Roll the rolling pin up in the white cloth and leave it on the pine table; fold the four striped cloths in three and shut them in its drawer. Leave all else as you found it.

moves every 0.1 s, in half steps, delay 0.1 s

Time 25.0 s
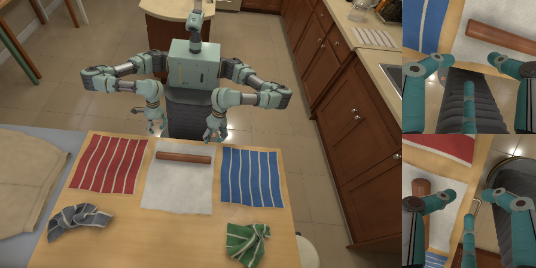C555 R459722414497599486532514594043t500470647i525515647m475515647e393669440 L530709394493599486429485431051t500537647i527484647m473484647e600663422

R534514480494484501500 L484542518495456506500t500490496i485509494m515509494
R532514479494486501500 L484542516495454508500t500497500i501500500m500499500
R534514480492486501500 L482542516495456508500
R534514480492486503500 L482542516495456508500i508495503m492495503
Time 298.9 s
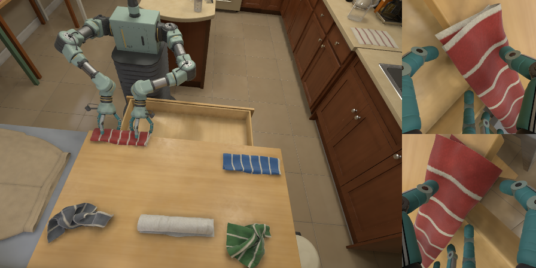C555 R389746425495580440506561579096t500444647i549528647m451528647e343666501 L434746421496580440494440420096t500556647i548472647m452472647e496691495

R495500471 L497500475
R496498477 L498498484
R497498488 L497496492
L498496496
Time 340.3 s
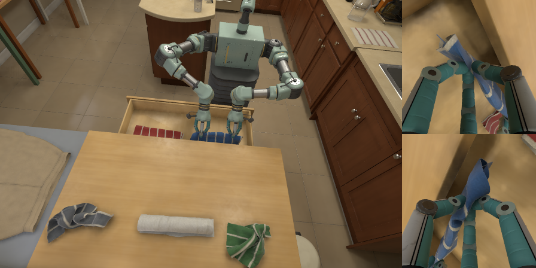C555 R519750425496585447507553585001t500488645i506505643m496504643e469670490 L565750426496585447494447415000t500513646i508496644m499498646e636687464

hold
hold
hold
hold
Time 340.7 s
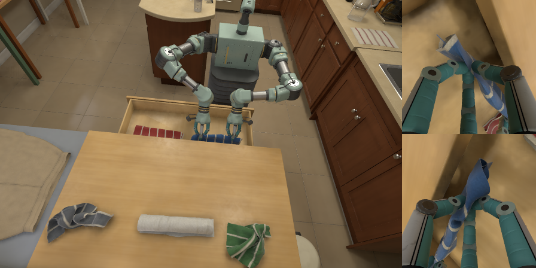C555 R519752424496585447506553585001t500488645i506505643m496504643e469671490 L564752425496585447494447416000t500513646i508496644m499498646e635688464

hold
hold
R504498500 L504498500
hold
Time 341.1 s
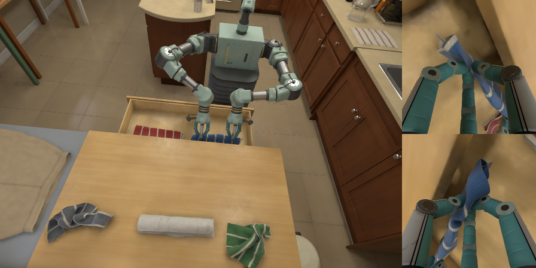C555 R519752424496585447506553585001t500488645i506505643m496504643e469671490 L565752425496585447494447416000t500513646i508496644m499498646e635688464

hold
R504496502
hold
hold
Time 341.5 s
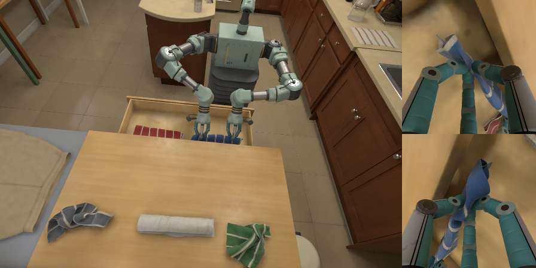C555 R520752424496585447507553585001t500488645i506505643m496504643e469671490 L565752425496585447494447416000t500513646i508496644m499498646e636688464

hold
hold
R502500500 L502496496
R500504496 L501494488
R501508494498500500500 L500494480
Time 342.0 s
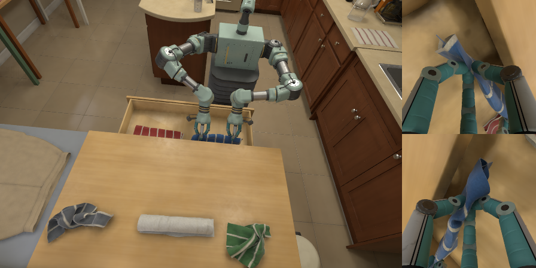C555 R520752424496585447506553585001t500488645i506505643m496504643e469671490 L565752425496585447494447416000t500513646i508496644m499498646e636688464

R501512492 L499494476498500500500
R501516494 L498494478
R500518498498500500500 L500494482
R502518502 L501498492498500502500
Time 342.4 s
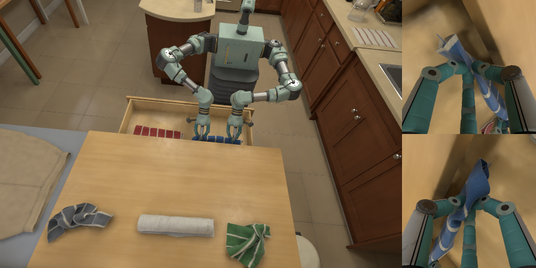C555 R520755423496584447507554584001t500488645i506505643m496504643e469673489 L565751421497584447493446416000t500513646i508496644m499498646e635688464

R502516504 L502502500496500502500
R503518510498500502500 L501508510
R502518514496500502500 L502514516e496502500
R504520519 L504520523498500500500e496498500
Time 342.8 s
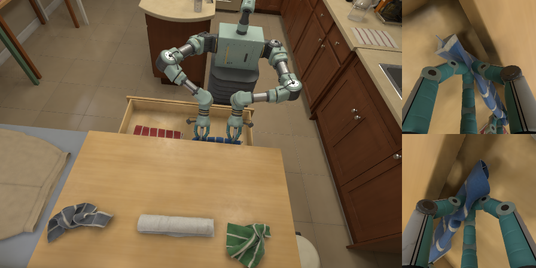C555 R520758423496584446506554584001t500488645i506505643m496504643e469675489 L565752421496584445494445417000t500513646i508496644m499498646e635689464

R504518523 L503524527e498500500
R504518523498500500500 L505526529e496506500
R504518523 L505524529
R504518523 L505524529
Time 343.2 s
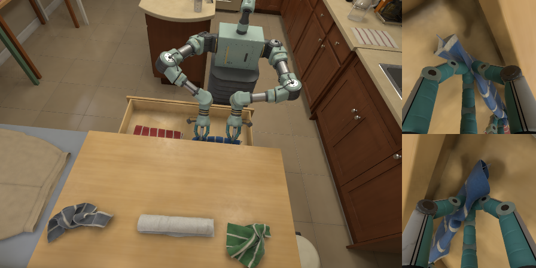C555 R520761426496583444506556583001t500488645i506505643m496504643e469678489 L565757425496583445494444417000t500513646i508496644m499498646e635689464

R502516522 L503524528e496508500
R502516522 L503526528e494506499
R502516522 L503526528e494504499
R504516523 L503526528e494506499
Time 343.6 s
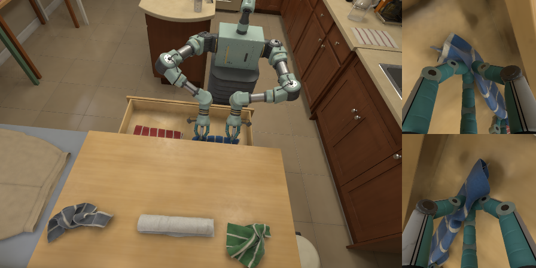C555 R520764429496583444506556583001t500488645i506505643m496504643e468679489 L565760428496583445494444417000t500513646i508496644m499498646e634689464

R503516525 L505526531
R503514525 L505524531
R503514525e498508500 L505522531
R503512525502500500500e504506496 L505520531
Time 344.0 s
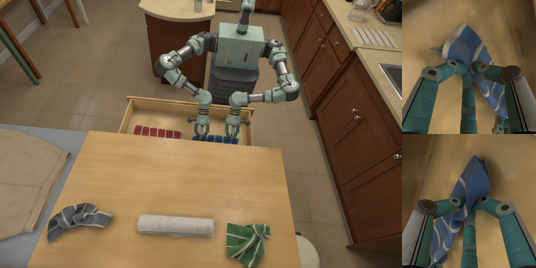C555 R520767433496583444506556583001t500488645i506505643m496504643e467682489 L565765433496583445494444417000t500513646i508496644m499498646e633691464

R503512525 L505518531502500500500
R503510525 L505516531
R503510527504500500500 L505516531504500500500
R503510527 L504516533
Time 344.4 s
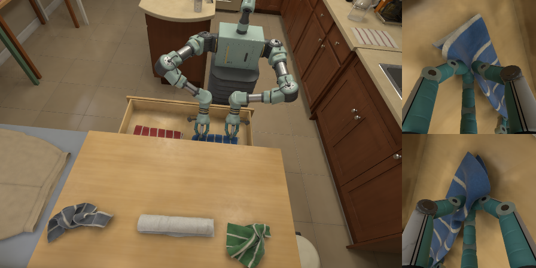C555 R521769436496583445506555583001t500488645i506505643m496504643e467682489 L566768437496584445494445417000t500513646i508496644m499498646e633692464

R503508527504500500500 L503514530504500500500e496502500
R504506523 L503510527e492492499
R504504521 L502506522e490486499
R503500512502500498500 L502504514
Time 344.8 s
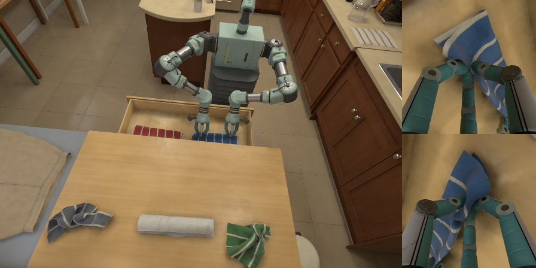C555 R521771440496585447506553584001t500488645i506505643m496504643e467683489 L566771442496585447494447416000t500513646i508496644m499498646e632692463

hold
hold
R502498502500500500500
hold
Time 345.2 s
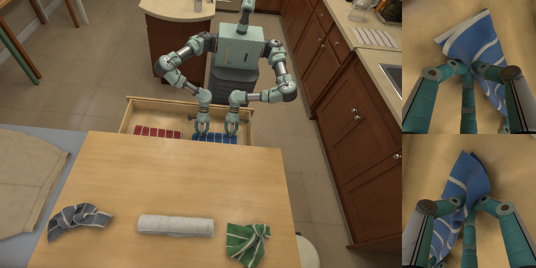C555 R521771441496585447507553585001t500488645i506505643m496504643e466683489 L566771443496585447494447416000t500513646i508496644m499498646e631691463

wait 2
R502496500t500518489i480487484m519487484 Lt500480488i478513483m524515478
Rt500505496i495496495m504496495 L502496500t500494495i492504493m506505491
R502494496t500488501i513506502m486507502 L502494498t500511500i511493501m484492500
R502492496t500483501i520510503m479511503 L500492496t500517501i517489502m476487501
R501490494t500481502i522512504m477513504 L501492494t500519502i517490503m473485502
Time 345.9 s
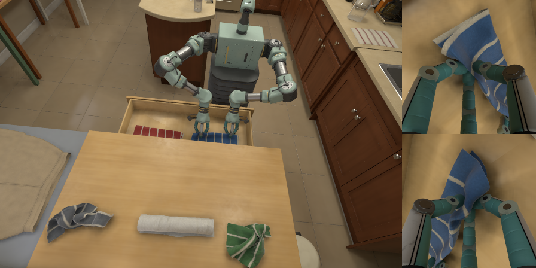C555 R521771440496585447507553585011t500483645i510506643m491506643e466683489 L566771443496585447494447416009t500517645i511494643m493496644e631691463

R501492494t500490501i513507502m486507502 L501492494t500510501m484491502
R501492494t500497501i505503501m495502501 L501492494t500502501m494497501
Rt500501500 Lt500499500
Ri499500500
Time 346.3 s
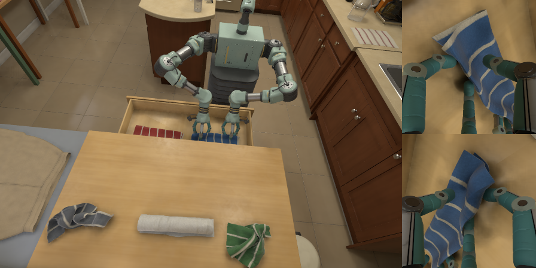C555 R521770439496585447507553585046t500469647i527516647m473515647e467683489 L566770441496585447494447416045t500530647i526485646m473484647e632691463

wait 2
R501496508502500500500 L502498504502500500500
R502496516 L503498508504500498500
R503496527506500501500 L502498514506500499500
R504498533508500501500 L504498519508500499500
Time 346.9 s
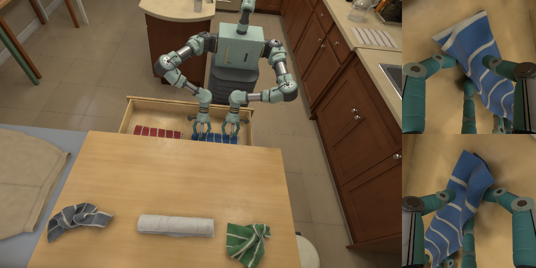C555 R521770440496585448507552585045t500470646i526516647m474515647e466682490 L566770442496585448494448415044t500530646i526485646m474485647e632690463

R504498535510500499500e502490500 L502496522510500499500
R504498535510500499500 L504496521510500499500
R505496531510500499500 L504496521510500499500
R505496529510500499500 L504496519510500499500
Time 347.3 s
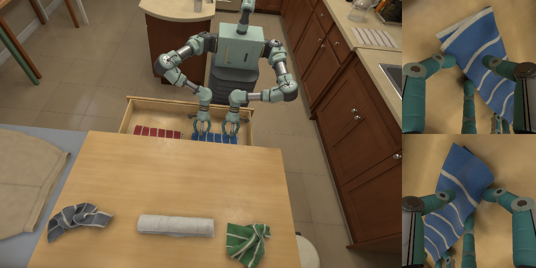C555 R521770445497588452507548588044t500470646i526516647m474515647e466681490 L566770445497588452493452412044t500530646i526485646m474485647e632690463

R503494525510500499500 L502496516510500499500
R504490521508500499500 L502492514508500501500
R502474516 L503474512506500501500
R503454512504500500500 L503454512
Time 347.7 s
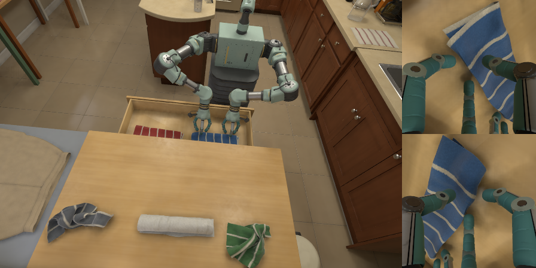C555 R522770449497590457507543590044t500470646i526516647m474515647e466679491 L567770447497590457493457410044t500530646i526485646m474485647e633690463

R503432508 L501432510
R501418506 L501420506
R500410500e496436520 L502410498
R500404496 L501402490
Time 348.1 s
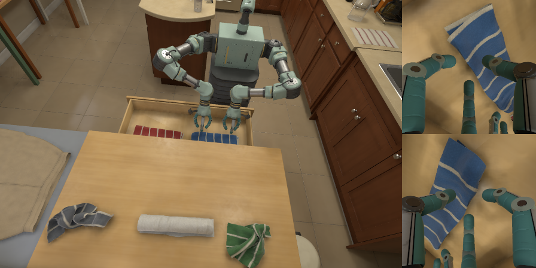C555 R522760450497591458507542590044t500470646i526516647m474515647e464672493 L567760448497591458493458410044t500530646i526485646m474485647e634682464

R501394488 L500394482
R502390484 L499390476
R500398482 L499400476
R500416484 L498416480
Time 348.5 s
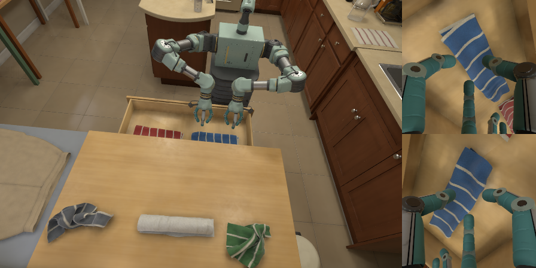C555 R522744448497591458507542590044t500470646i526516647m474515647e464661497 L566744445497591458493458410044t500530646i526485646m474485647e636671466

R501446490 L502446486
R503470494
L502488498
hold
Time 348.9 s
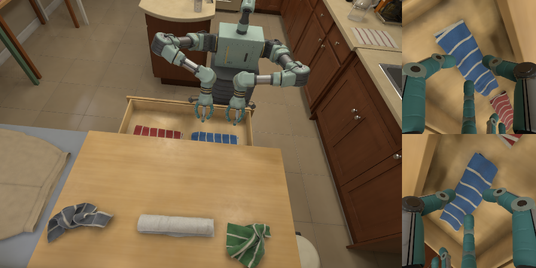C555 R522736446497591458507542591044t500470646i526516647m474515647e464658499 L566736443497591458493458410044t500530646i526485646m474485647e637667467

hold
hold
R476498501498500500500t500492500i507503500m493504500e484500514 L492498501t500508500i507496500m494496500
R448498500 L482498498
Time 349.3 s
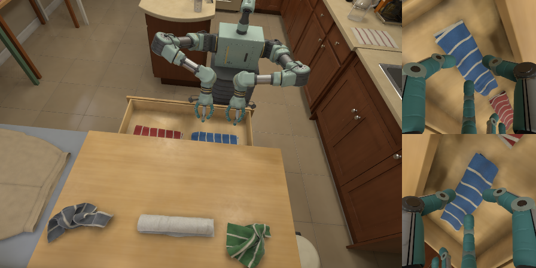C555 R522736446497591458507542591045t500470646i526516647m474515647e464658499 L566736443497591458493458410045t500530646i526485646m474485647e637667467

R408500498i506503500 L468500494498500500500m494497500
R380502497498500500500t500498500 L458504493
R364506495496500500500 L453506493496500500500
R362510497e418554583 L453510491
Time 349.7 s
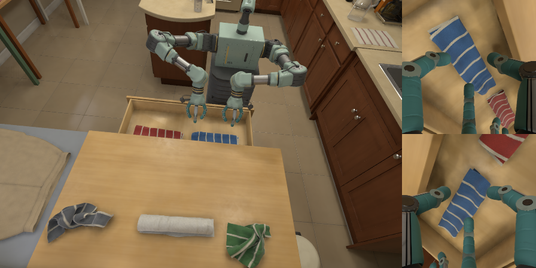C555 R505736445497590457507543590060t500462646i533519647m467519647e452661510 L560736442497590457493457410060t500538646i533481646m467481647e631668466

R367514497496500502500e429556579 L455514491496500502500
R376516496e440560570 L459516491
R386518495496500502500e448560565 L463520492496500502500
R392520494 L465520492
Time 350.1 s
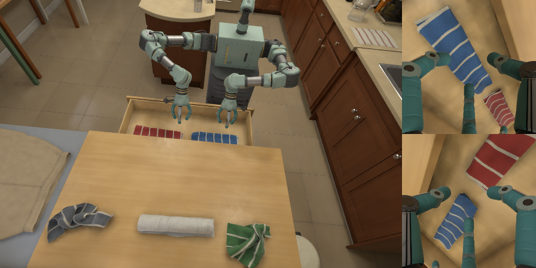C555 R485739444497589455507545589060t500462646i533519647m467519647e441669522 L553739440497590456493456411060t500538646i533481646m467481647e624670466

R402524495496500502500 L467524492496500502500
R410526494 L470526495
R422530495496500502500 L475530493496500502500
R430534494 L479534494
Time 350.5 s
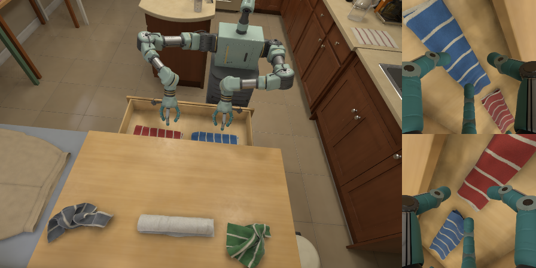C555 R471743443497589454507546589060t500462646i533519647m467519647e437675528 L548743439497589454493454411060t500538646i533481646m467481647e620673465

R438548495 L481548494496500500500
R442560494 L481562494
R448576494498500502500 L485576494
R456582493 L487584494
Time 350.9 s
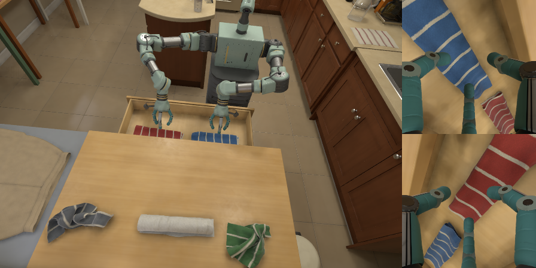C555 R460752441497588453507547588060t500462646i533519647m467519647e435681531 L545752437497588453493453412060t500538646i533481646m467481647e614680465

R468578496496500502500 L492578497498500502500
R480566498e504524486 L494566497
R490550501 L498552500
R498540502 L500542502
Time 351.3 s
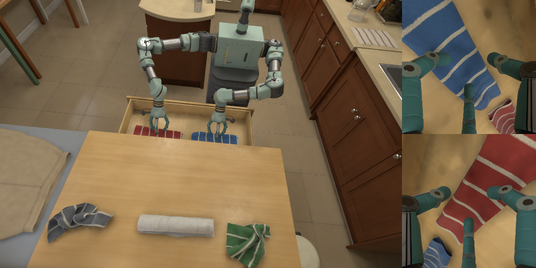C555 R456763440497588452506548587060t500462646i533519647m467519647e435685531 L543763436497588452494452412060t500538646i533481646m467481647e612687465

R500530502 L502532502
R502526502 L502526502
R502522502 L502522502
R504516502 L502518502
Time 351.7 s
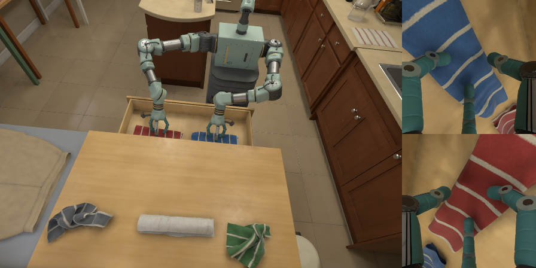C555 R455769440497587452506548587060t500462646i533519647m467519647e436687529 L543769436496588452494452413060t500538646i533481646m467481647e612693465

R502510502
L502504500
hold
R502498502
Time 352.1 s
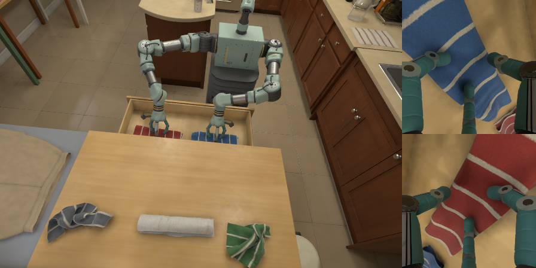C555 R455771440497587452506548587060t500462646i533519647m467519647e436688529 L543771436496588452494452413060t500538646i533481646m467481647e611694465

L502498502
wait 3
R502498502 L502498502
R502500502 L502500502
R502502502 L502502502
hold
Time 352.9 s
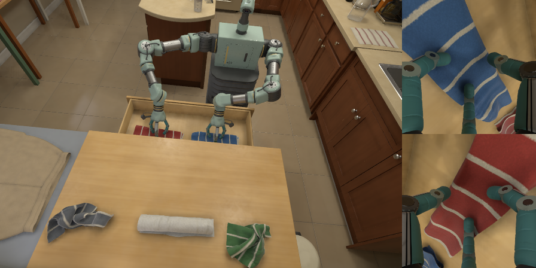C555 R455771440497587452506548587060t500462646i533519647m467519647e436688529 L543771436496588452494452413060t500538646i533481646m467481647e611694465

R502502500 L502502502
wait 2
Rm500501500
R502500502 L502500500i500500501m500499500
Ri500501500m500502500
Li500499501
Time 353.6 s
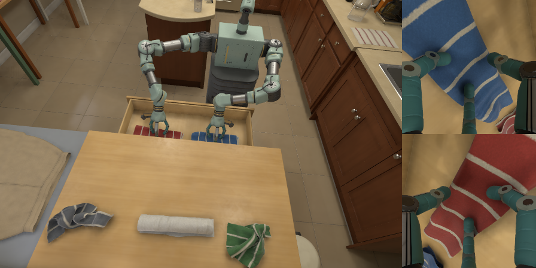C555 R455771440497587452506548587059t500462646i533518646m467518646e436688528 L543771436496588452494452413059t500538646i533482647m467482647e611695465

R502500500i501502500 L502500498498500500500
R502500496 L503500494m500498500
R501500492498500500500 L501500488496500500500e496496502
R502500486496500500500 L502500480496500500500
R500500482494500499500 L501500476494500501500
R500500478494500501500i500501501 L501500472494500501500m499499500
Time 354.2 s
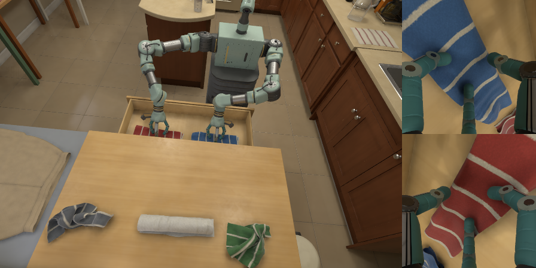C555 R455771439497587451506549587060t500462646i533519646m468519646e436688528 L543771435497587451493451413059t500538646i532481647m468481646e611694465

R500500478494500501500m499501501 L499500472494500501500
R501500476494500501500 L501500472494500501500i501498500
R500502478494500501500 L499500472494500499500
R498502478494500501500 L501500472494500499500
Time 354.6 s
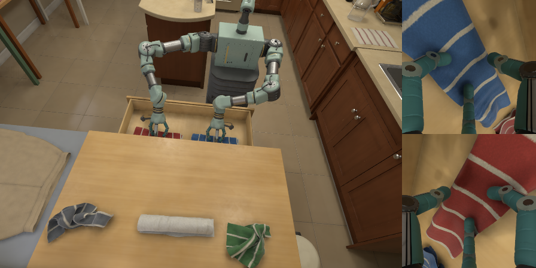C555 R455771435496585448506552585060t500462646i532519647m468519647e437689525 L543771430496586448494448415060t500538646i532481647m467480646e610695465

R498502478494500501500 L499500472494500499500
R498502478494500499500i501501501 L499500472494500501500
R501502476494500499500 L499500472494500501500
R500502478494500501500i502501501 L499500474494500501500i501499501m499500501
